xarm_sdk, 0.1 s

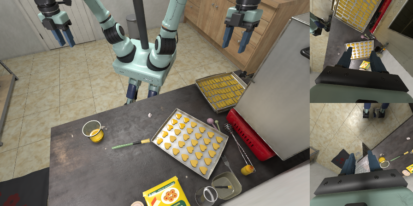R 289 -159 333, 0 0 -100, -18 98 0, 39. L 113 506 367, 17 8 -98, 46 87 15, 54. Camera 703 454 693, -56 -26 -79, -40 91 -2
right.set_servo_cartesian([289.4, -159.3, 332.9, -180.0, 0.0, -169.7])
right.set_gripper_position(349)
left.set_servo_cartesian([112.8, 506.0, 366.6, 171.6, 6.3, 151.2])
left.set_gripper_position(488)

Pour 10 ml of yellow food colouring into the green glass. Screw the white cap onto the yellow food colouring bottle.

right.set_servo_cartesian([292.8, -143.4, 324.9, -180.0, 0.0, -161.7])
left.set_servo_cartesian([141.7, 496.4, 377.4, 166.8, 6.9, 139.7])
